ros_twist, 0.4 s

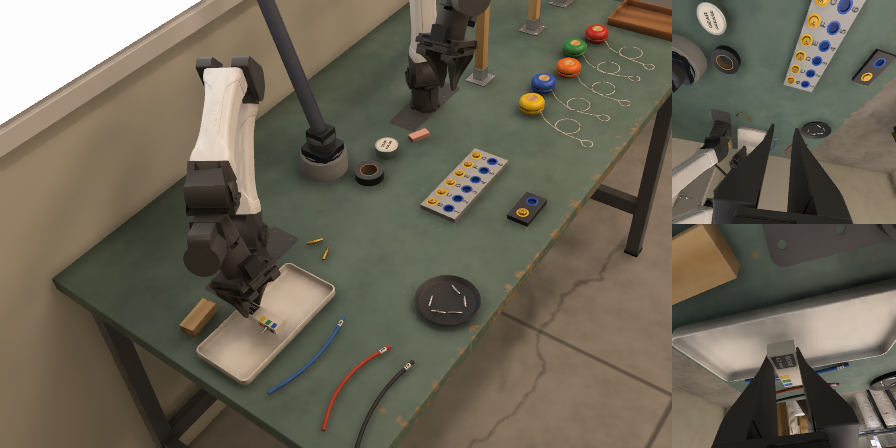R 161 -409 45, 42 0 -91, 1 100 1, 26. L 236 118 227, 3 -43 -90, 100 7 0, 22. Camera 903 -955 1081, -49 53 -69, 78 61 -9

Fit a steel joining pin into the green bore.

right_twist: {linear: {x: -0.011, y: -0.003, z: -0.061}, angular: {x: -0.01, y: 0.01, z: -0.01}}
right_gripper: {position: 0.016}
left_twist: {linear: {x: 0.000, y: 0.000, z: 0.000}, angular: {x: 0.00, y: 0.00, z: 0.00}}
left_gripper: {position: 0.022}
